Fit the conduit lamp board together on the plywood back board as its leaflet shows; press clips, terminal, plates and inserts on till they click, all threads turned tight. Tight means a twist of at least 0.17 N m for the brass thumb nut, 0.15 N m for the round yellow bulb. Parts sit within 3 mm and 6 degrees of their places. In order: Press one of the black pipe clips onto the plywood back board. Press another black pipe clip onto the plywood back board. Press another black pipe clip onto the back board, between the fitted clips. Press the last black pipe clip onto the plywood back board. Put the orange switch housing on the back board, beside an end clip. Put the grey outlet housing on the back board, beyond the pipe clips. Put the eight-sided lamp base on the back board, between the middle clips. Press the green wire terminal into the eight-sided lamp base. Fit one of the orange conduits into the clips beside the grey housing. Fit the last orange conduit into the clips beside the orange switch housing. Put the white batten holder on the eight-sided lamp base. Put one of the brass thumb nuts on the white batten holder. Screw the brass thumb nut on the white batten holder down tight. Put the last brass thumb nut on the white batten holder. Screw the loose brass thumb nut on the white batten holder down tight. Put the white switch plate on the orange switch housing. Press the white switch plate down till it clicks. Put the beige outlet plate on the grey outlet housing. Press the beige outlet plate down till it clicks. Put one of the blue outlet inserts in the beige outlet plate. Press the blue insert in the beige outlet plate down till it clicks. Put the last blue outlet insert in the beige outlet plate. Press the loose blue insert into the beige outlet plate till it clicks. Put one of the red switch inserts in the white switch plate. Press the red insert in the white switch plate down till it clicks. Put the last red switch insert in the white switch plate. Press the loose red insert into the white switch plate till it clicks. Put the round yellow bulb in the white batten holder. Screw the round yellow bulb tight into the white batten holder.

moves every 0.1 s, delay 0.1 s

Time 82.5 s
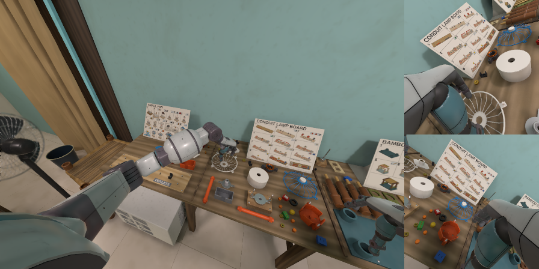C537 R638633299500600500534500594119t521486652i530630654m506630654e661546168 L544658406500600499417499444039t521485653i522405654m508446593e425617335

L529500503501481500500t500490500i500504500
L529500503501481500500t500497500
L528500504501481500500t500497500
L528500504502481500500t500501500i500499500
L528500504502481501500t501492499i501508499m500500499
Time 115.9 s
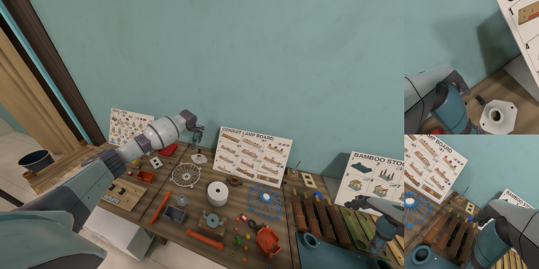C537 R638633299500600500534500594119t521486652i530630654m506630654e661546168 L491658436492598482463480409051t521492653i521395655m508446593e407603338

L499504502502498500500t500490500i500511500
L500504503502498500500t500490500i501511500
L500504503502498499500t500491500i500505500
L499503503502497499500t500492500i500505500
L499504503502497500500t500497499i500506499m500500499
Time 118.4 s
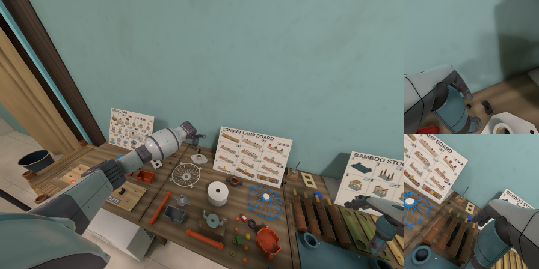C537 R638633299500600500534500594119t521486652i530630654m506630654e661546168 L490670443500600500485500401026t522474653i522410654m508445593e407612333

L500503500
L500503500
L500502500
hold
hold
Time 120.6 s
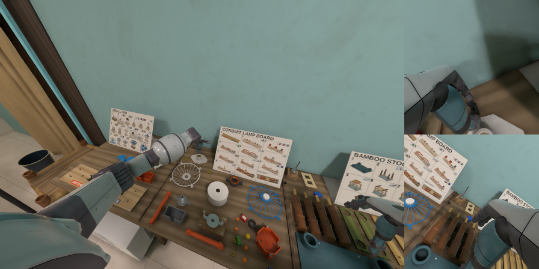C537 R638633299500600500534500594119t521486652i530630654m506630654e661546168 L496681444500600500485500401017t521468653i523415655m508445593e414616333

Lt500496500i500504500
Lt500496500i500504500
Lt500498499i500502499m500500499
Lt501493498i501508498m500500496
Lt501487496i502513496
L500498500t501486496i502514496m500500496
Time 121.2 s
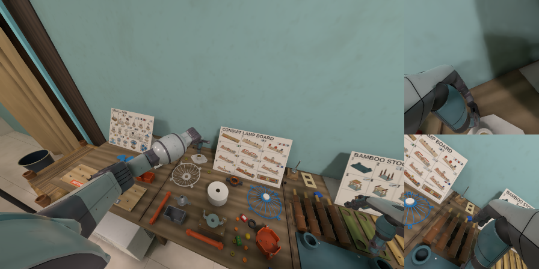C537 R638633299500600500534500594119t521486652i530630654m506630654e661546168 L496681444500600500485500401012t521465653i523419654m508445591e414616333

L500490500t501486496m500500496
L500481500m500500496
L500472499m500500496
L499467497m500500496
L497464490
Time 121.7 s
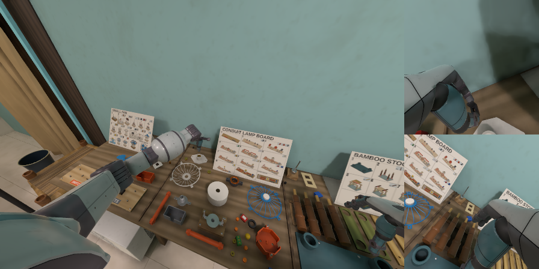C537 R638633299500600500534500594119t521486652i530630654m506630654e661546168 L496671444500600501485500401011t521464652i523419654m509445585e411613334

L496465482m500500496e479489499
L493473473
L492482468499501500500m500500497
L493492471
L496497479
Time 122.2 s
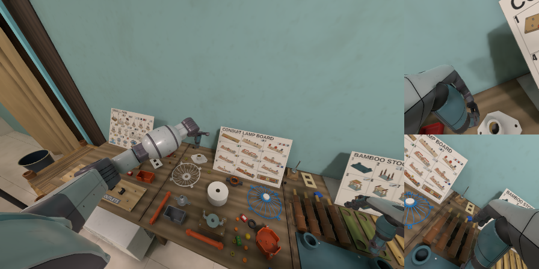C537 R638633299500600500534500594119t521486652i530630654m506630654e661546168 L493657433500600501484501401011t521464652i523419654m509445580e401610331

L498500489
hold
hold
hold
B499501500
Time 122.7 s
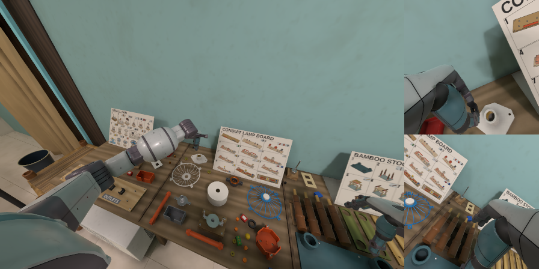C537 R638633299500600500534500594119t521486652i530630654m506630654e661546167 L492656427500600500484500401011t521464652i523419654m509445579e397610329

B492505500
B480512500
B467520500
B458526500
B454528500
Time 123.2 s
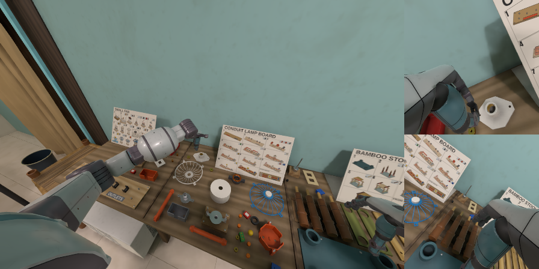C537 R638634298499600499534501594119t521486652i530630654m506630654e657546164 L491657427499600499484499401011t521464652i523419654m509445579e393610326

B455527500
B462523500
B474517500
B488508500
hold
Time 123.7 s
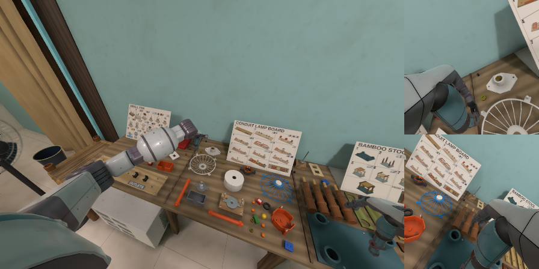C537 R639633299500600500534500594119t521486652i530630654m506630654e662546169 L492656428500600500484500401011t521464652i523419654m509445579e398610330

hold
hold
hold
hold
hold
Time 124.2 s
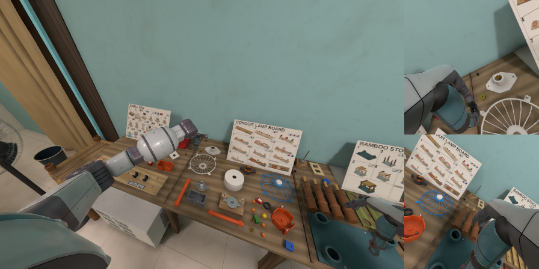C537 R638634299500600500534500594119t521486652i530630654m506630654e660546167 L492657427499600500484500401011t521464652i523419654m509445579e396610329

L500501500
hold
hold
L488500498
L473499496500501500500
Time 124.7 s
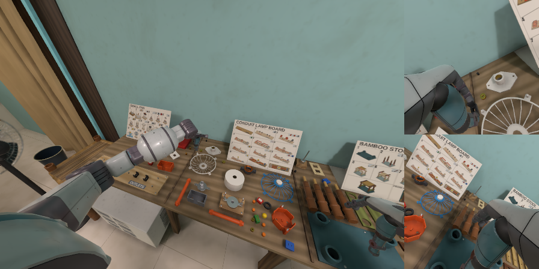C537 R638633299500600500534500594119t521486652i530630654m506630654e661546167 L492657427500600500484500401011t521464652i523419654m509445579e395609328

L459499495
L452500494500501500500
L449501493500501500500
L449500493500502500500e459479479
L448500493e460476479
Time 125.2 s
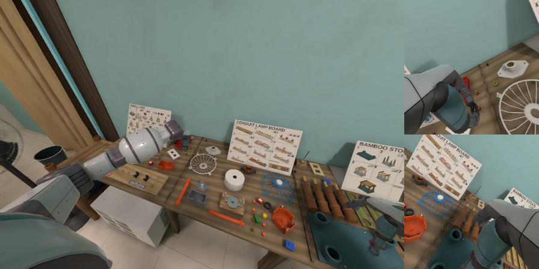C537 R638633299500600500534500594119t521486652i530630654m506630654e661546167 L468657424499600500482500402011t521464652i523419654m509445579e375602319

L448499494499501499500e463476479
L448501493499501499500e465475479
L448500494500501500500
L448499494500502500500
L448499493
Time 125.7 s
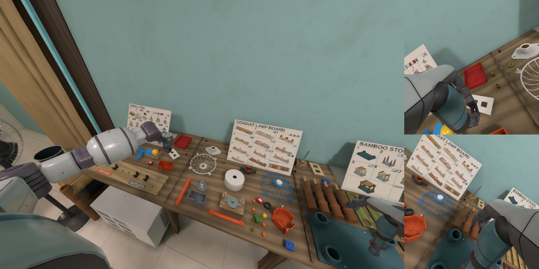C537 R638633299500600500534500594119t521486652i530630654m506630654e661546167 L439657420499600500480500402011t521464652i523419654m509445579e357588307

L448500493500501500500
L449500493500501500500
L448500494499501500500
L448500494499502500500
L448500493
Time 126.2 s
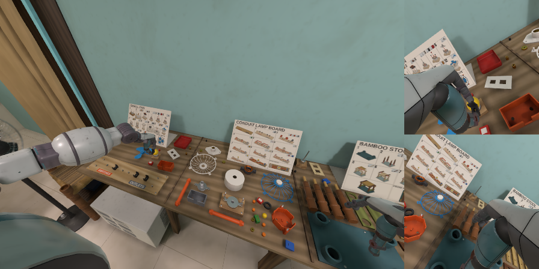C537 R638633299500600500534500594119t521486652i530630654m506630654e661546167 L411657417499600500477500403011t521464652i523419654m509445579e344570297

L448499493500501500500t503487497m500499499
L448500493500501500500
L448500494500501500500
L448500494500501500500
L448500494500501500500
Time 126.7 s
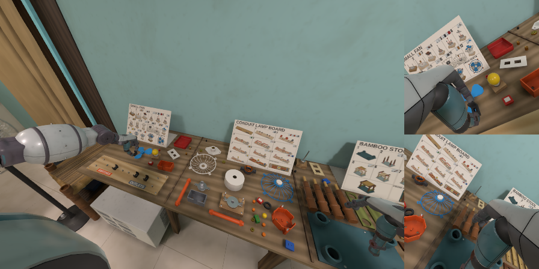C537 R638633299500600500534500594119t521486652i530630654m506630654e661546167 L382656413499600500474500403012t522464653i523419654m509444578e339553290

L448500493500501500500
L448500493500501500500
L448500493499501500500
L448501494499501500500
L450509494500501500500
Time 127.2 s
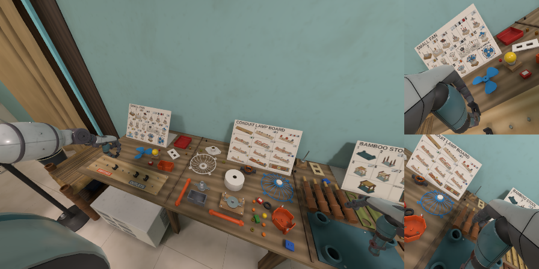C537 R638633299500600500534500594119t521486652i530630654m506630654e661546167 L354656409500600500472500404012t522464653i523419654m509444578e337544288

L455518494500502500500
L468528495
L482535498500501501500t501486497
L493533498
L499523499
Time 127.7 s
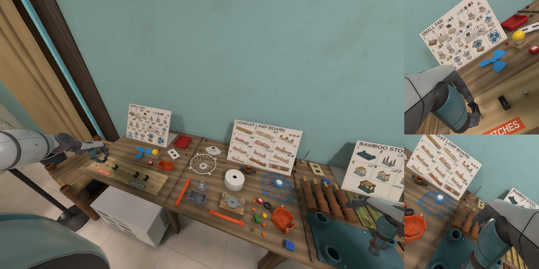C537 R638633299500600500534500594119t521486652i530630654m506630654e661546168 L336668407500600500470500405012t522464653i523419654m509444578e338553289

L501511500
hold
hold
hold
L502502500502502503500
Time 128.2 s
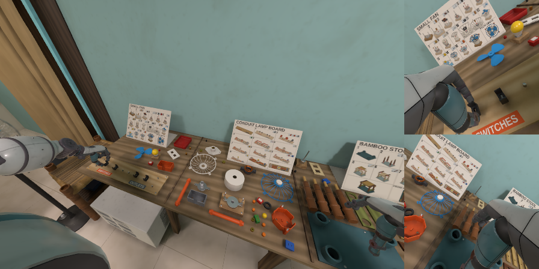C537 R638633299500600500534500594119t521486652i530630654m506630654e661546168 L336674407500600500470500405012t522464653i523419654m509444578e339558290

L503504501504503505500
L502503501503502504500
L500502502
L499502502
L499504502
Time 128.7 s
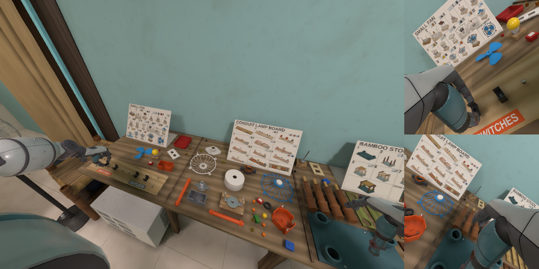C537 R638633299500600500534500594119t521486652i530630654m506630654e661546168 L336675408494600504467502406012t522464653i523419654m509444578e339557290

L499504503
L500504502
L500503501
L500504501
L500503500
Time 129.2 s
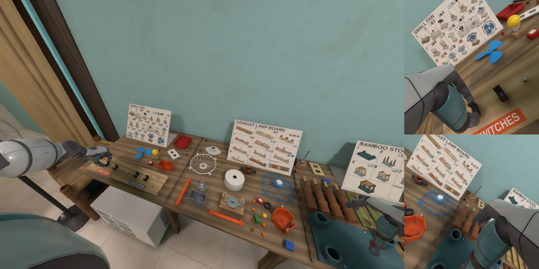C537 R638633299500600500534500594119t521486652i530630654m506630654e661546168 L336677409495600504467502406012t522464653i523420654m509444578e339560290

hold
hold
L500506501t501483495i503516496
L500509501t501479493i503520494
L500511500t501478493i503520494
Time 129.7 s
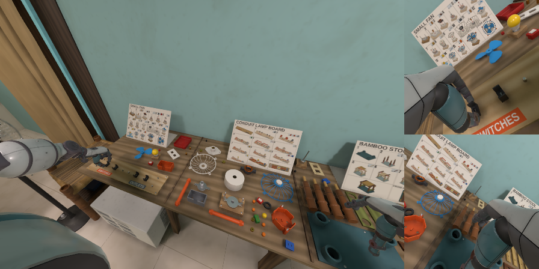C537 R638633299500600500534500594119t521486652i530630654m506630654e661546168 L336677409494600504467502406012t522464653i523420654m509444578e339560291

L500514500
hold
L500512501
L500509501
L500505501
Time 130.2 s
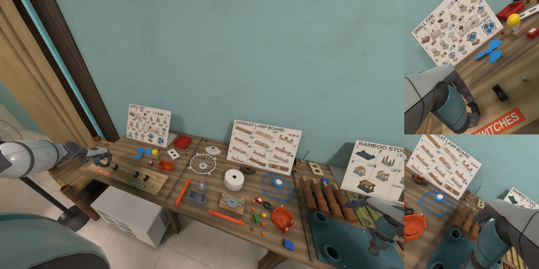C537 R638634299500600500534500594119t521486652i530630654m506630654e661546168 L336678409494600505467502406011t521464652i523420654m509444578e339561291

L500501501
L500498501
hold
hold
hold
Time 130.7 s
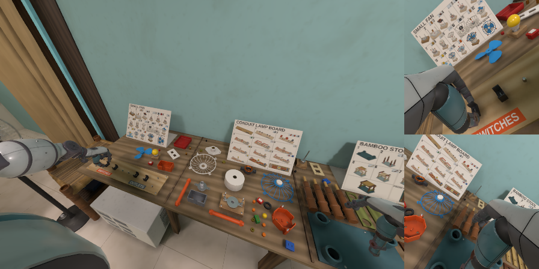C537 R638633299500600500534500594119t521486652i530630654m506630654e661546167 L336677408495600504467502406012t521464653i523420654m509444578e339560290

hold
Lt502483496i503515496
Lt501494499i501505499
Lt500500499i500499500
Lt499500500
Lt500500499i500499500
Li500499500
Lt500502500i499497500
Lt500506500i499494500m500501504
Lt500507500i499494500m500502508
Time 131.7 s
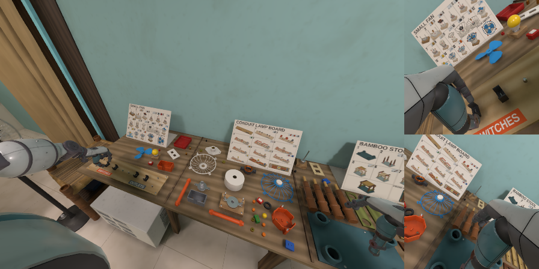C537 R638633299500600500534500594119t521486652i530630654m506630654e661546167 L336677409495600504467502406017t521468653i523418654m509444578e339560290

Lt500504500m500502509
L500498500i500498500m500500509
L500490500
L500481500i500499500m500500503
L500473499m500500502
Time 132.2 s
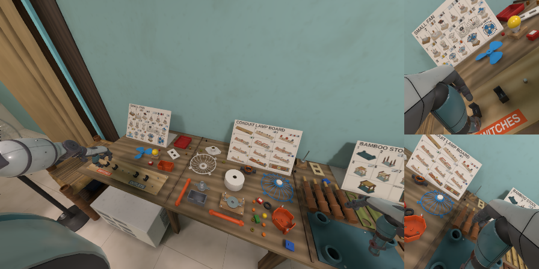C537 R638633299500600500534500594119t521486652i530630654m506630654e661546167 L336674409494600504467502406025t521474653i522411654m509446591e339556289

L501470499
L500472500
L500479500
L500489500
hold
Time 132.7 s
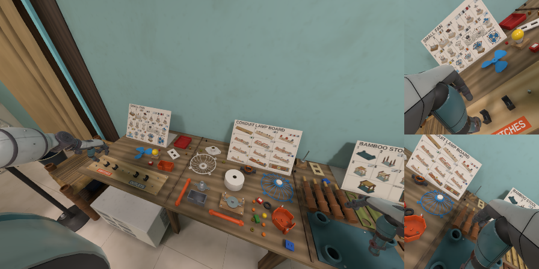C537 R638633299500600500534500594119t521486652i530630654m506630654e661546168 L336661409494600504467502406025t521474653i522411654m509446592e337547288

hold
hold
hold
Lt500504502i500494502m499500506
Lt500516503i502485503m499497524
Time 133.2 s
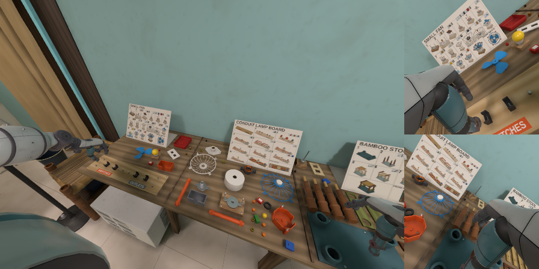C537 R638633299500600500534500594119t521486652i530630654m506630654e661546167 L336660408495600504467502406026t521475653i522409655m508446594e337546288

Lt500528501i505473501m498472550
Lt501530498i509469498m497433553
Lt500525497i507477497m502436534
Li506488497m503455510
Lm503480500
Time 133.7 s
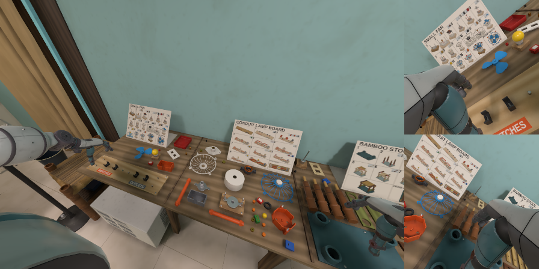C537 R638633299500600500534500594119t521486652i530630654m506630654e661546167 L336660408495600504467502406115t521512652i532372654m508379655e337546288

hold
Li501499500
Lt500496501i501504501m500504500
L506497501500504500500i500505501
L515493501500508500500
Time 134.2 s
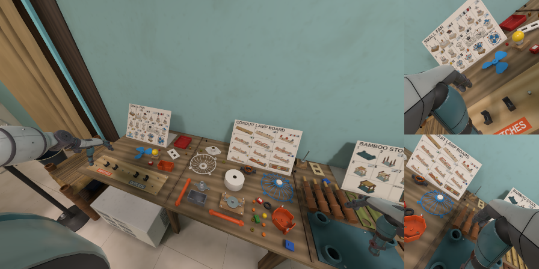C537 R638633299500600500534500594119t521486652i530630654m506630654e661546167 L337660408494600504466502406118t521512652i534373654m509373654e337546288

L528494501499512500500
L539497501498515500500
L545500502498517500500
L546501502498518500500
L546500502498518499500
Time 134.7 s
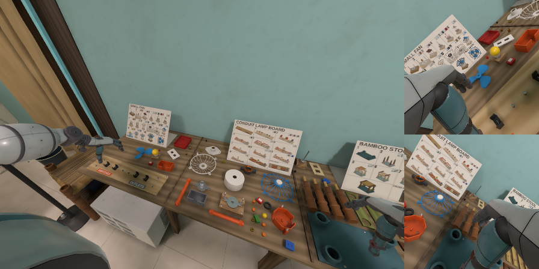C537 R638633299500600500534500594119t521486652i530630654m506630654e661546168 L355658409495600504442500418114t521510653i533375655m509375654e338549289

L545501502498518499500
L545500502499518499500
L546500502499518500500e508521512
L546499502499518500500e510522515
L546500502498517499500e512524515
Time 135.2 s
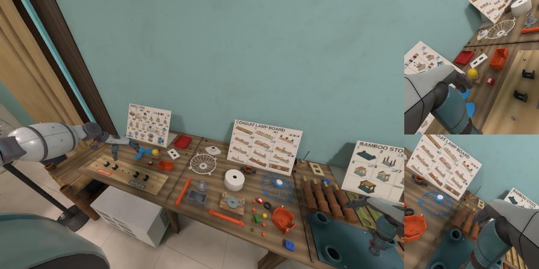C537 R638633299500600500534500594119t521486652i530630654m506630654e661546168 L381658410496600503418499443114t521510653i533375654m509375654e341560293

L545501502498517499500e514525517
L546501502499518499500
L546501502499518500500
L546500502498518500500
L546500502498517499500
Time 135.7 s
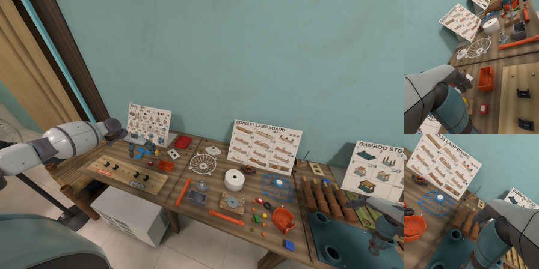C537 R638633299500600500534500594119t521486652i530630654m506630654e661546168 L408659411498600502403498478114t521510653i533375654m509375654e351576305

L546500502499517499500
L545500502499518500500
L545502502499518500500e528517526
L540512502499517499500
L531523501499517500500
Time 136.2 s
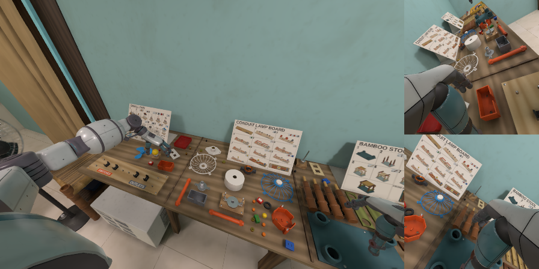C537 R638633299500600500534500594119t521486652i530630654m506630654e661546168 L432660412500600501401500511114t521510653i533375654m509375654e365587318

L519527500499513500500
L507524500499507500500
L500514500500503500500
hold
L500500500
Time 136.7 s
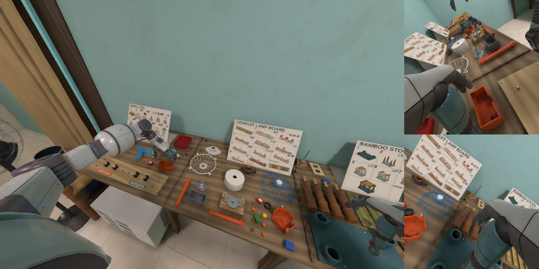C537 R638633299500600500534500594119t521486652i530630654m506630654e661546168 L437670412500600500403500525114t521510653i533375654m509375654e373594322

hold
hold
hold
L501503491
L501507482
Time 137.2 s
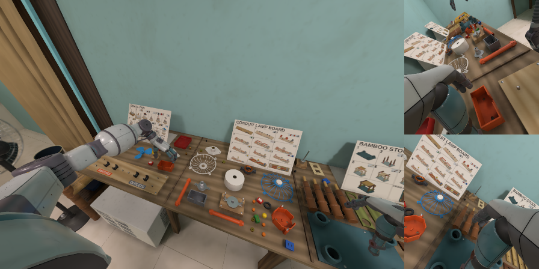C537 R638633299500600500534500594119t521486652i530630654m506630654e661546167 L437671411500600500403500525114t521510653i533375654m509375654e372594321

L501511483
L500512490
L501515496
L501515500
L500509501
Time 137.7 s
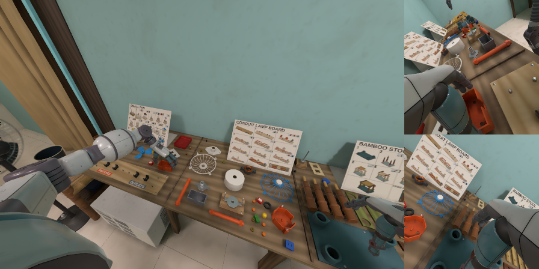C537 R638633299500600500534500594119t521486652i530630654m506630654e661546168 L438677406500600500403500525114t521510653i533375654m509375654e370595318

L499503500500501500500
hold
hold
Lt500496501i500502500m500502500
Lt500493501i500505500m500505500
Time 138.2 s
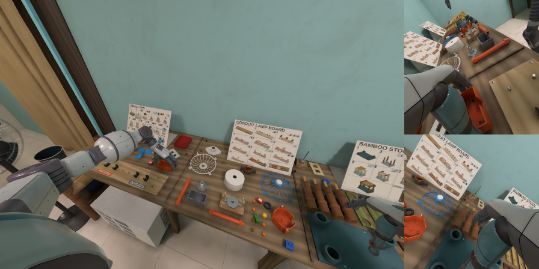C537 R638633299500600500534500594119t521486652i530630654m506630654e661546168 L438679406500600500403500525113t521509653i533376655m509375654e371596319

Li500505500m500505500
Lt500496500i500505500m500505500
Lt500497500i500505500m500505500
Lt500497500i500505500m500505500
Lt500497500i500505500m500505500
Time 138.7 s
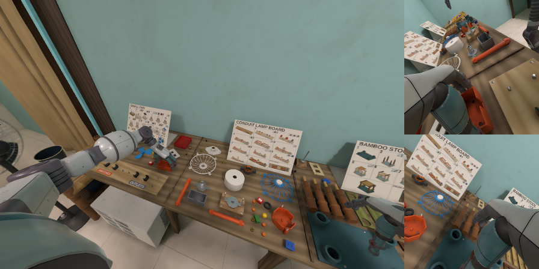C537 R638633299500600500534500594119t521486652i530630654m506630654e661546168 L438679406500600500403500525097t521501654i533384655m509383654e371596318

Lt500502500i501500500m500505500
Lt500497500i500502500m500502500
Lt500483501i500508501m500506500
Lt501471501i499514501m500511500
Lt501469500i499515501m500514499
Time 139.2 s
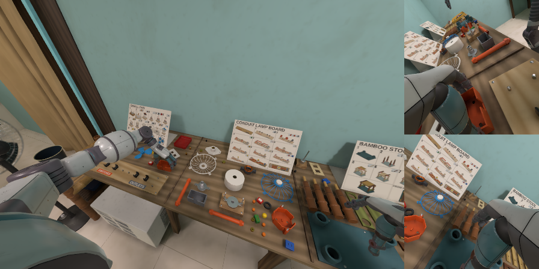C537 R638633299500600500534500594119t521486652i530630654m506630654e661546168 L438679406500600500403500525092t521499654i534386655m509386655e371596318

L500498500t502469499i499517500m500515498
L500490500e496492501
L500481500
L500475500i499516500
L501477499
L501486500
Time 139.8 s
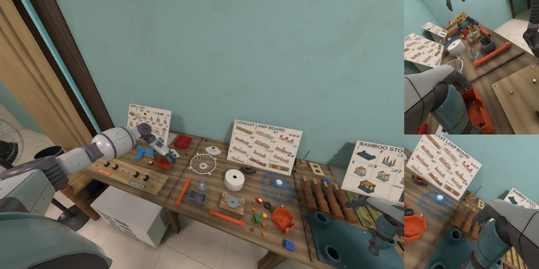C537 R638633299500600500534500594119t521486652i530630654m506630654e661546168 L438672406500600500403500525092t521499653i534387655m509387654e369593318

hold
L500500500
hold
hold
hold
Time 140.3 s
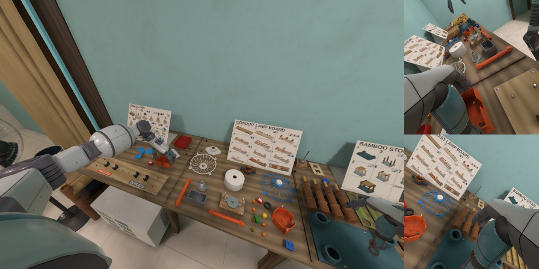C537 R638633299500600500534500594119t521486652i530630654m506630654e661546168 L438668406500600500403500525092t521499653i534387655m509387654e368591318

L499487500500496500500
L494475501500491500500
L481468502500487500500
L467472500500485499500
L455481502500484499500e472474479
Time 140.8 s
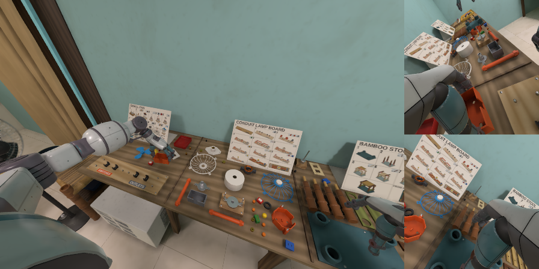C537 R638633299500600500534500594119t521486652i530630654m506630654e661546168 L432658406500600500401500511092t521499653i534387655m509387654e359584313

L449493503500483499500
L447499504500483500500
L447499504500483500500
L447499504501484500500
L447500503501484500500
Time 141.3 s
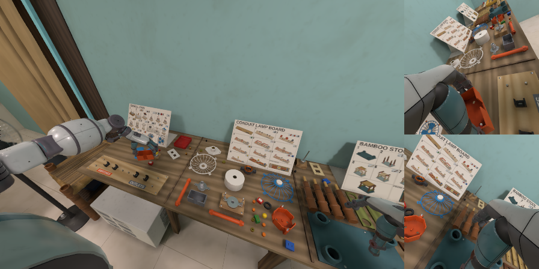C537 R638633299500600500534500594119t521486652i530630654m506630654e661546167 L404654408500600500402500478092t521499653i534387655m509387654e347572301

L447499503500483500500
L447500503500483500500
L447500503500483500500
L447500503501484501500
L447499504501484501500
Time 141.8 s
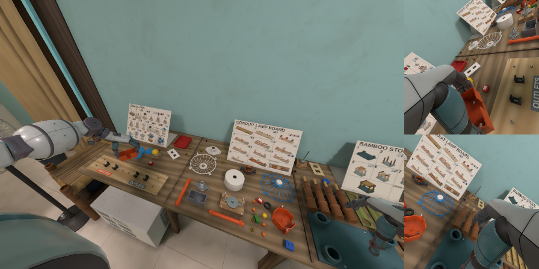C537 R638633299500600500534500594119t521486652i530630654m506630654e661546167 L375654410501600500414500449092t521499653i534387655m509387654e342562294

L447500503500483500500
L447500503500483500500
L447500503500483501500
L447500503500483501500
L447501503501483501500
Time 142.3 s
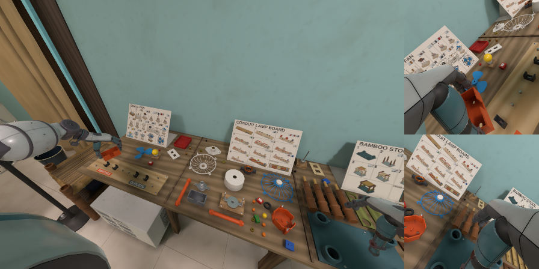C537 R638633299500600500534500594119t521486652i530630654m506630654e661546167 L346654412501600499435500424092t521499653i534387655m509387654e340558292

L449505503501484501500
L452512503500484501500e503508504
L465525502500484501500
L480534503501486501500
L492532501500491501500
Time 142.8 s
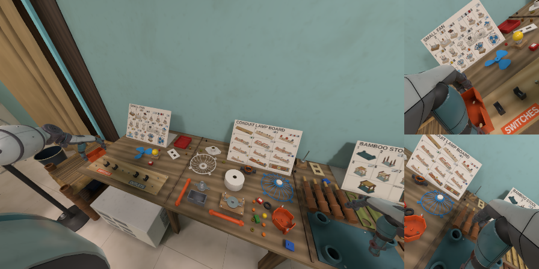C537 R638633299500600500534500594119t521486652i530630654m506630654e661546167 L323660413501600500459500409092t521499653i534387655m509387654e341562293

L499523500500496501500
L501512500
hold
L501500500
hold
